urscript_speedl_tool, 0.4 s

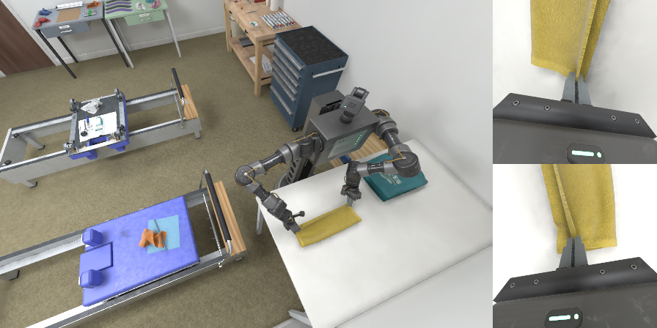R 283 1253 339, 51 84 -16, 36 -38 -85, 2. L 635 1255 500, 10 88 -46, -34 47 82, 3. Base. Camera 2081, -2 84 54, 100 2 0

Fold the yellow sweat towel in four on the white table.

speedl(in_tool([0.000, -0.001, -0.007, -0.01, -0.02, 0.00]), a=5) # right
rq_move(208) # right
speedl(in_tool([0.001, 0.002, -0.007, 0.00, 0.00, -0.01]), a=5) # left
rq_move(209) # left
set_base([0.000, 0.000, 0.000])
